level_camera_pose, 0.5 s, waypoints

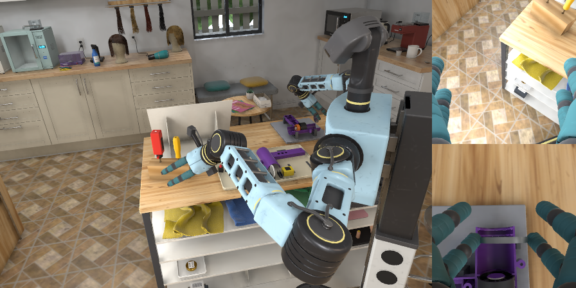R 506 658 1558, 62 78 9, 16 -2 -99, 62, tips 19 -39 131, 19 39 131, -19 33 131, -19 -33 131. L -114 477 779, -55 61 57, 72 0 70, 112, tips 19 66 131, 19 -66 131, -19 -66 131, -19 66 131. Base. Camera 793, -3 46 89, 100 6 0
R626665639562578509516498401062t500500500i500500500m500500500r500500500 L471619445445561557572500570112t500500500i500500500m500500500r500500500 B500500500

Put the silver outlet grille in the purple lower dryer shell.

R629674643562578511518500402061m500484497r500515497
